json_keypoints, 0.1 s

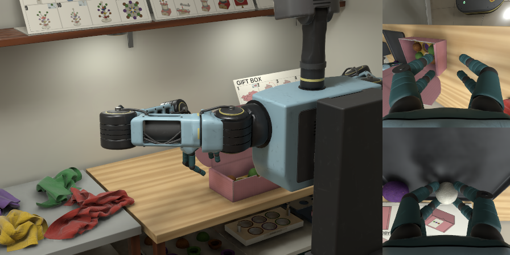R 635 -408 37, 34 0 -94, -2 100 0, 24, tips 18 -20 131, 19 20 131, -19 20 131, -19 -19 131. L 408 101 154, 0 -50 -87, 0 87 -50, 46, tips 18 31 131, 19 -31 131, -19 -31 131, -19 30 131. Base. Camera -972 952 827, 82 -47 -32, -51 -86 -3
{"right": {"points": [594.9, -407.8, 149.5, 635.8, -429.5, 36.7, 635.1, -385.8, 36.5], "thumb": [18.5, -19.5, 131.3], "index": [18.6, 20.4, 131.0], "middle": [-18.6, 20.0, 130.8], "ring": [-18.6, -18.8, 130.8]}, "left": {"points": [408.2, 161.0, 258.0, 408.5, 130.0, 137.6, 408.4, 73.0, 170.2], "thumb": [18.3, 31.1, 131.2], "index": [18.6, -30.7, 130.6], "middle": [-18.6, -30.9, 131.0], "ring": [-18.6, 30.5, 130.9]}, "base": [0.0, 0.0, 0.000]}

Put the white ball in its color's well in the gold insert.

{"right": {"points": [589.0, -406.3, 208.4, 629.8, -420.5, 95.6, 629.3, -391.7, 95.4], "thumb": [18.3, -13.3, 129.7], "index": [18.6, 12.1, 128.8], "middle": [-18.6, 11.9, 128.6], "ring": [-18.6, -12.7, 129.4]}, "left": {"points": [408.0, 161.1, 258.1, 408.4, 130.2, 137.5, 408.3, 72.7, 170.4], "thumb": [18.3, 31.5, 131.0], "index": [18.6, -31.1, 130.6], "middle": [-18.6, -31.6, 131.0], "ring": [-18.6, 30.7, 130.9]}}
